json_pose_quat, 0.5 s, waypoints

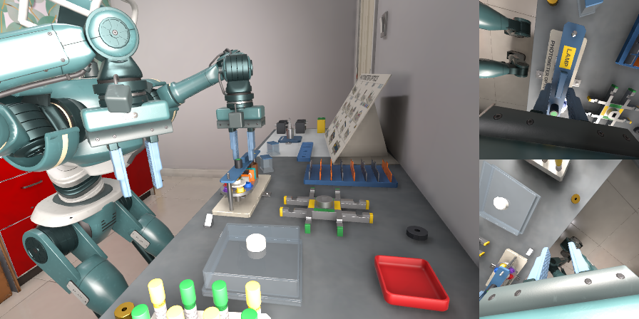R 371 -297 147, 1 1 -100, -64 -77 -1, 36. L 440 11 102, -1 0 -100, 100 0 -1, 30. Base. Camera 643 -619 290, -31 91 -29, 95 30 -8
{"right": {"position": [0.371, -0.297, 0.147], "rotation": [0.004, -0.941, 0.339, -0.002], "gripper": 0.036}, "left": {"position": [0.440, 0.011, 0.102], "rotation": [0.001, -0.708, -0.706, 0.003], "gripper": 0.030}, "base": [0.000, 0.000, 0.000]}

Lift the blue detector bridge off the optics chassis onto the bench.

{"left": {"position": [0.440, 0.011, 0.100], "gripper": 0.000}}
